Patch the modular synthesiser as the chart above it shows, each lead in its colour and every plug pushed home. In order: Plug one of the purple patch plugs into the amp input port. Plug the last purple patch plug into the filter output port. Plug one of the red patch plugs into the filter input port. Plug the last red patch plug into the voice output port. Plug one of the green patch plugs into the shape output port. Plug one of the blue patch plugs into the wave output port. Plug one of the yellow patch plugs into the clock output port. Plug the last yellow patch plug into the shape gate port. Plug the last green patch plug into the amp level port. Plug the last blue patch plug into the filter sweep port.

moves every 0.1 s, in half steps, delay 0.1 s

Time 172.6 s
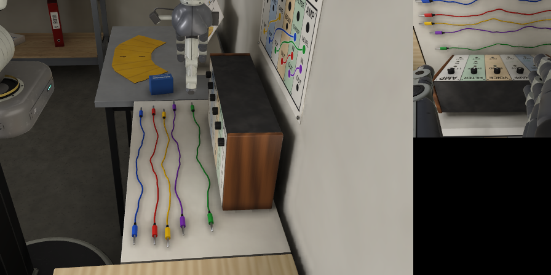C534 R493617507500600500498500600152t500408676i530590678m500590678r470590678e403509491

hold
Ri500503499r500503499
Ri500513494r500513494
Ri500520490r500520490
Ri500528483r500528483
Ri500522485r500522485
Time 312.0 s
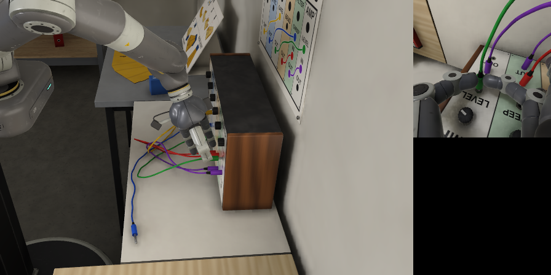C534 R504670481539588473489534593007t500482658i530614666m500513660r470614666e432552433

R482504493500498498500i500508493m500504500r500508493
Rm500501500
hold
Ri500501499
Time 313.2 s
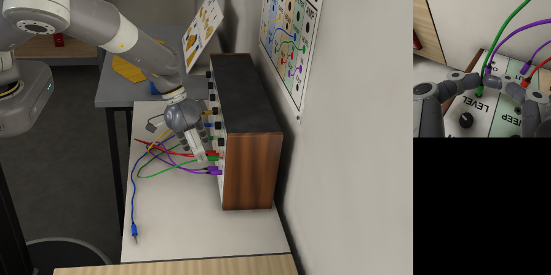C534 R501671480540588473488534593001t500486658i530625657m500510661r470624657e431551432

Rt500510494i500493506m500484490r500493506
Rt500513492i500493506m500480487
R502500500i500492506r500492506
R508500502t500513492i500492506m500480487r500492506
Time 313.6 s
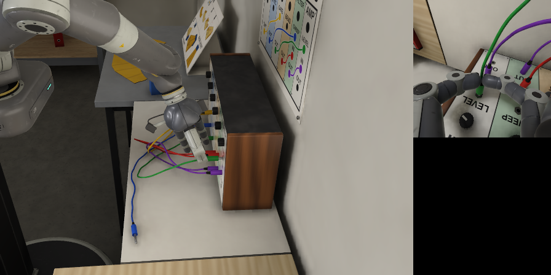C534 R501671480540588473488534593000t500486658i530617663m500510660r470617663e431551432

R514500503i500492506r500492506
R522498503i500492505r500492505
R526498501t500513492i500492505m500480487r500492505
R530498504500498500500t500513492i500492505r500492505
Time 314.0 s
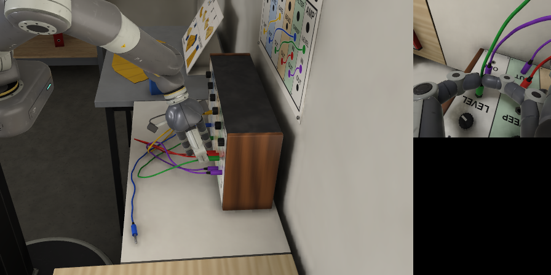C534 R503671480540588473488534593000t500487658i530608670m500509660r470607670e432552433

R526498503i500492505r500492505
R520498503i500492504r500493504
hold
hold
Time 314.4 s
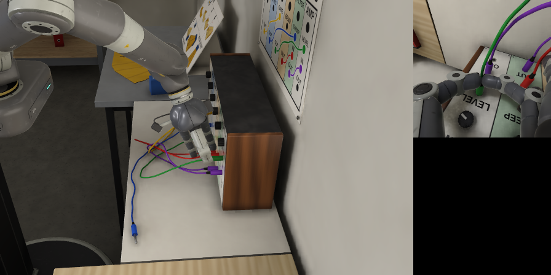C534 R505671480539588473488534593000t500487658i530600674m500509660r470599675e433552433

Ri500495502
Rr500499500
R514498503t500509494i500499500m500484490r500502499
R512498503t500497497i500513493m500500496r500513492
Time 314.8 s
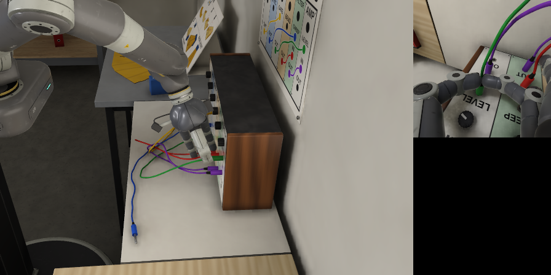C534 R505671481539588473488534593000t500487658i530597675m500509660r470598675e432552433

R508498502t500484500i500517490m500517500r500521486
R502496500t500481502i500521487m500522501r500521486
R490492501t500478503i500517487m500521502r500515489e492496496
R480482503t500487502m500511501r500508493e488490497
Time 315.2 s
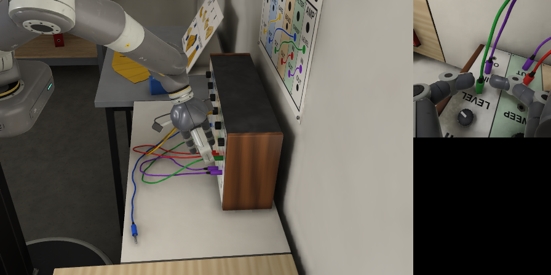C534 R505670481540588473487534593034t500471659i530621661m500528660r470621660e432552433

R472466505t500495501e478474499
R466452502500502500500i500503497m500501500r500502498e466462498
R456454492504514500500t500501499i500503497e458464492
R445466477508532500500i500503497e455474482
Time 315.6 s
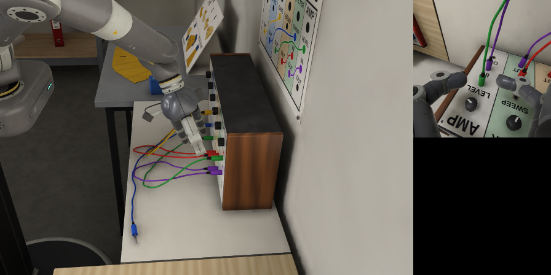C534 R497661481539588473492533594043t500465659i530619662m500532660r470625656e424544432

R444484467512544499500i500503497
R446502463514550499500i500507494
R448510461516552499500i500507494
R448512461514552497500e468512462
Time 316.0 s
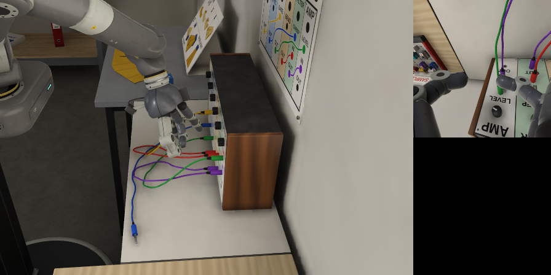C534 R484660473530591470527522594042t500466658i530622660m500532660r470625656e416543426

R448512461512552495500e468516462
R450512461512550493500e464514464
R448512461512550493500e460512466
R448512463511552491500e460512468
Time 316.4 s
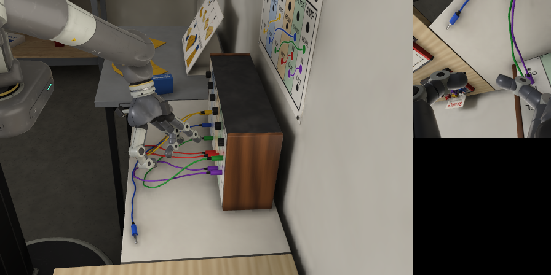C534 R472663464523592469563510577042t500466658i530624657m500532660r470625656e407547417

R450514463509552488500e460516470
R450518463509550488500e458520468
R454534464509550488500e472530468
R462556462507550488500e490544469
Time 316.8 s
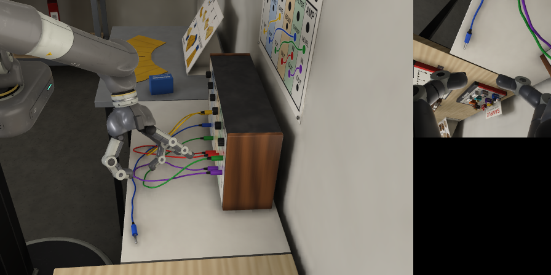C534 R461667456519593468588498547042t500466658i530624657m500532660r470625656e399552410

R474576467505546488500e510560470
R483586475503538490500e525570475
R495578486500524492500
R506560494
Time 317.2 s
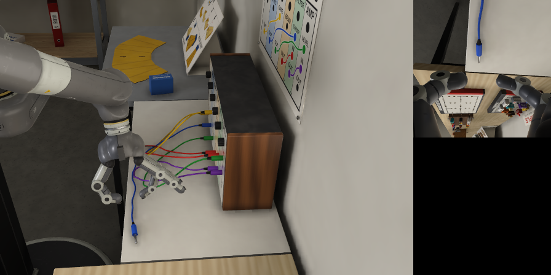C534 R457685450516592465598490519042t500466658i530624657m500532660r470625656e402566405

R508534500500500500500
R504512502
hold
hold
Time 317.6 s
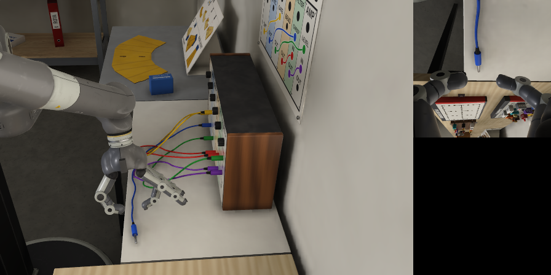C534 R458690450516592465598490519042t500466658i530624657m500532660r470625656e405569405

R498512500500498500500t500506500m500495500
R498522500500494500500
R498526502500494500500m500495500
R496526502500494500500t500504500m500495500
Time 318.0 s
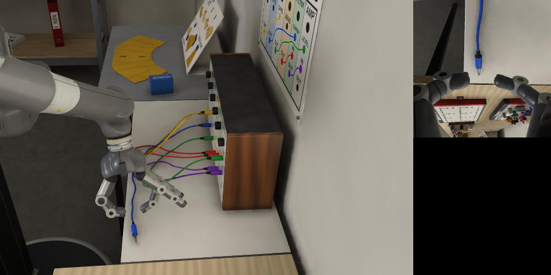C534 R458694450517592466597490522033t500471658i530624657m500527660r470625656e407571404

R496526502m500495500e502524492
R498526500500496498500t500503500m500495500e502524494
R498526500t500503499m500495500e506520496
R500524500500498500500t500504499m500495500
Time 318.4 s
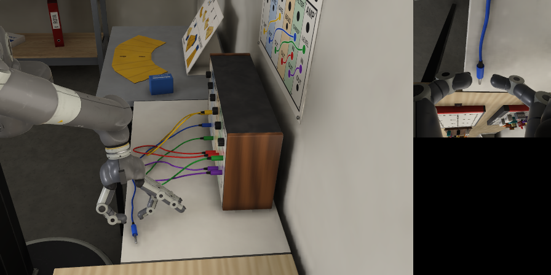C534 R457700450519592466596489525025t500474658i530624657m500522660r470625656e408576404

R500524500m500495500
R500524500t500504500m500495500
R500514500t500504500m500495500
Rt500504500m500495500
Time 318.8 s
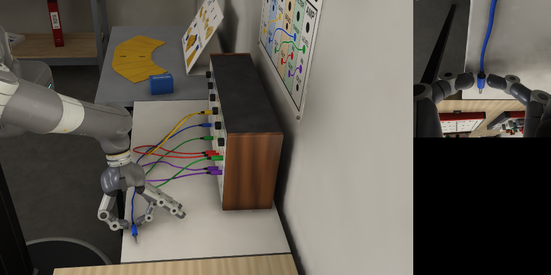C534 R457704450519592466596490525015t500477658i530624657m500516660r470625656e410580404

Rt500504500m500495500
Rt500504500m500495500
Rt500505500m500495500
Rt500505500m500495500
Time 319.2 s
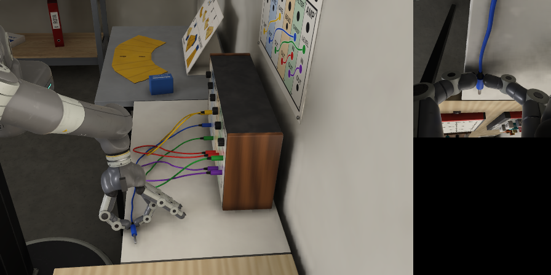C534 R457704450519592466596490525006t500481659i530624657m500511661r470625656e410580404

Rt500502498m500495497r500499501
Rt500503497i500498502m500494495r500495504
R500502500t500505497i500496503m500491495r500493506
Rt500506497i500495504m500491495r500493506
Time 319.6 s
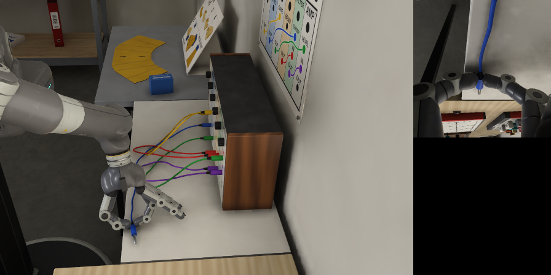C534 R457704450519592466596490525006t500481658i530623659m500511660r470621660e410580404

Ri500496504m500490495r500494505
Rt500507497i500493505m500489495r500494505
hold
Rt500508496i500494504m500488494r500496502
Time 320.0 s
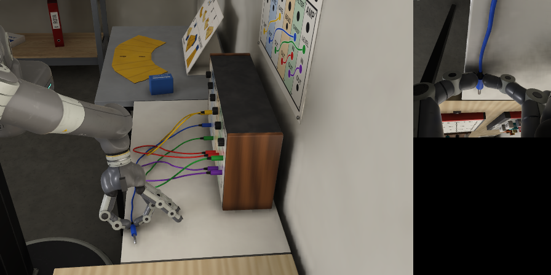C534 R457704450519592466596490525005t500482659i530615665m500511661r470614666e410580404

R500498500i500495503m500487493r500499501
R500478500t500509495i500495503m500486492r500498501
R500452500i500496503r500496502
R500422500i500497502m500485491r500499501e466442502
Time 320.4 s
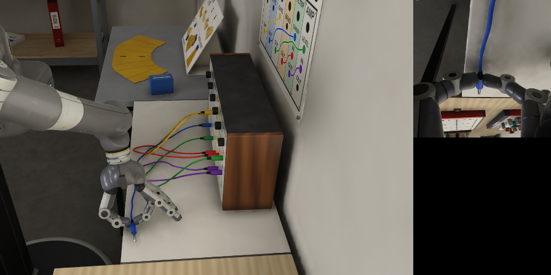C534 R457699450519592466596490525005t500482659i530610668m500510661r470611668e408575404

R502402500t500510494i500497502m500484490r500497502e454428506
R505390512498490504500e459416516
R509388526498478508500t500511493i500497502m500483489r500499500e468412528
R516408545495464512500i500497502m500482489r500499501e494426536
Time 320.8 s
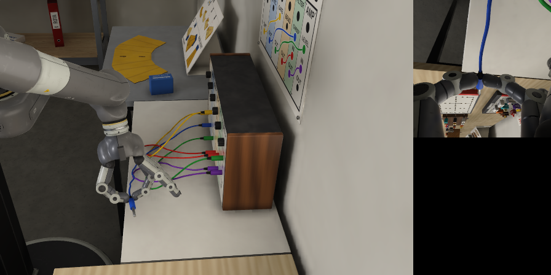C534 R458675453519592467594492533005t500482659i530607670m500510661r470608670e399557407

R523434557493452514500t500512493i500497502m500481488r500497501e520446541
R535454564491448516500e542460544
R541466566489448513500t500513492i500497502m500480487r500498501e556468549
R545474566487448513500i500497502r500496502e560476549
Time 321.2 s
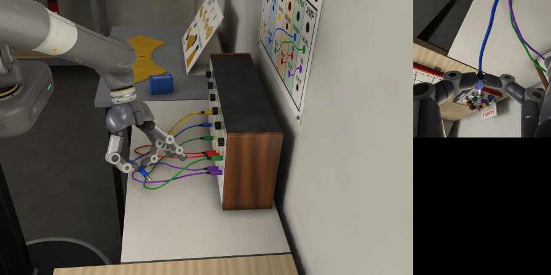C534 R465664467522592469575505566005t500482659i530604672m500510661r470605671e407547417

R545480564487448511500t500514492i500496502m500479486r500495503
R545484566487448509500
R545488566486446507500t500515491i500497501m500477485r500496502
R545490566486448507500e551490553
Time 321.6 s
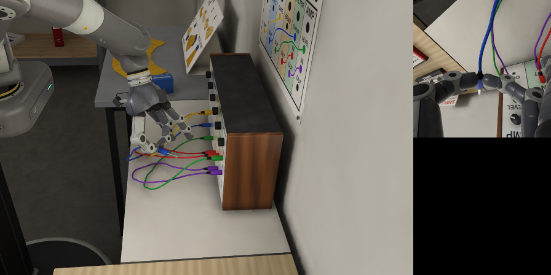C534 R475660482528591469541518589005t500482659i530599674m500510661r470600674e420543430

R545492564486448505500t500516490i500497501m500476483r500496502e547494551
R543494562484448503500e541492552
R543498562484450501500e539496552
R546520548488462499500i500498501r500497501e544514540
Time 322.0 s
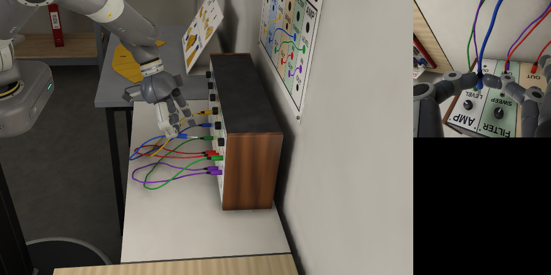C534 R486659496537588470503531595005t500482659i530597675m500510661r470597675e430541442

R544544530494476500500e549532529
R537552514498488500500e543538516
R526546505e532536508
R512528503
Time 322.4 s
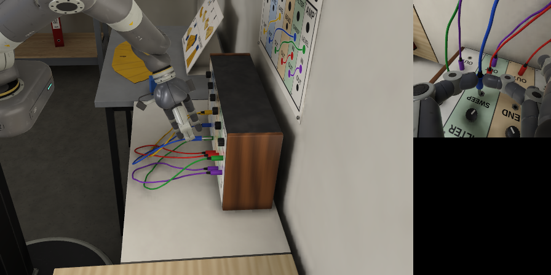C534 R494669500540587471491535593005t500482659i530595676m500510661r470594676e439549446

R502510498
hold
hold
hold
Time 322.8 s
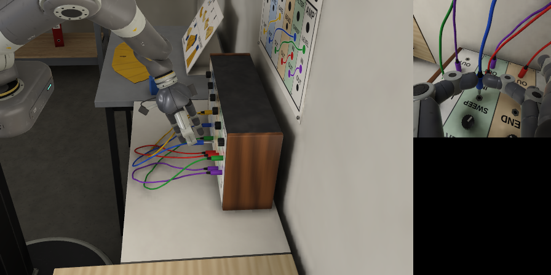C534 R494670500540587471492534594005t500482659i530595676m500510661r470594676e440550446

R512498505502502500500
R522496505502504502500
R524498505
R520500503
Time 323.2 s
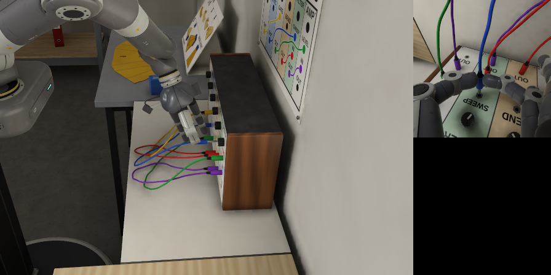C534 R498670501539588471493534594005t500482659i530595676m500510661r470594676e441550447

R516500501
R516498501500498500500
R518498501500496500500
R518500501500494502500
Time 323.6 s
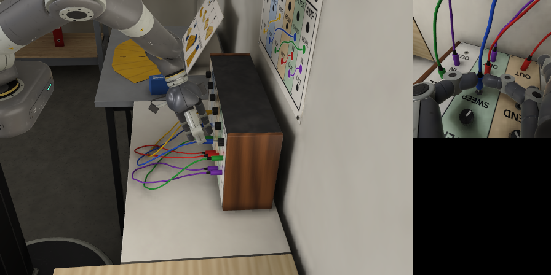C534 R501670501539588472492534594005t500482659i530595676m500510661r470594676e442551448

R516500501
hold
hold
R502500502t500512493m500481488
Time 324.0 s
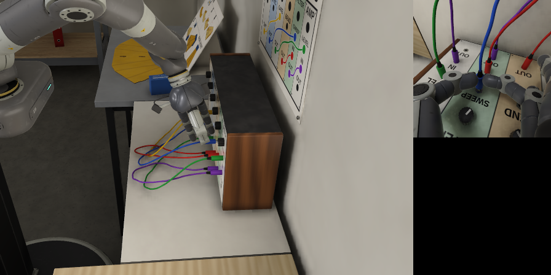C534 R503670501538588472490534594005t500482659i530595676m500510661r470594676e442551448

R500500502t500504498m500493497
Rt500499500m500501500
R498502500t500498500m500502500
R488504495500498500500t500496500m500504500e497502490
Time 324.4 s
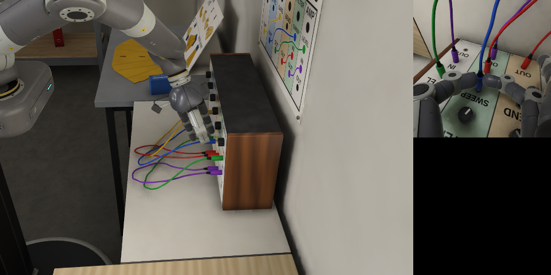C534 R503670502539588473490534594006t500481659i530595676m500511661r470594676e442551448

R478506491500496498500t500495500m500505500e493502486
R482504493t500498500i500510495m500506500r500510495
Rt500501499i500517491m500504499r500517491
Rt500503499i500517490m500502499r500517491
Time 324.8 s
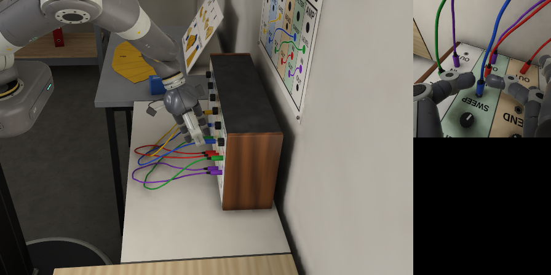C534 R500671500540588473489534593015t500478659i530603672m500517661r470603672e441551446

Ri500516489r500516489
Rt500506500i500515488m500495500r500516488
R500500500t500506500
Rm500495500
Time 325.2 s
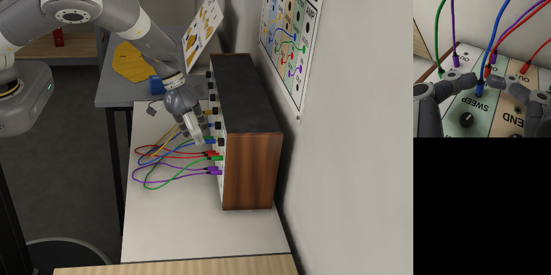C534 R500671500540588473489534593008t500483658i530622659m500514660r470623658e441551446

Rt500504500i500503498m500495500
Rt500504500m500495500
Rt500504500m500495500
R502500500t500500499m500499499
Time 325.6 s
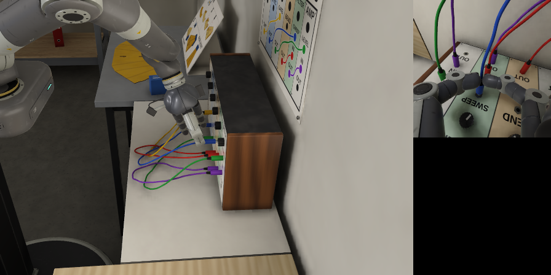C534 R500671500540588473489534593000t500486659i530625656m500510661r470625657e441551446

R508500500t500506496i500496503m500491494r500498502
R516502501t500511493i500493506m500483489r500494505
R520500501498498500500t500514491i500493506m500478486r500491508
R524500501i500492506r500492507
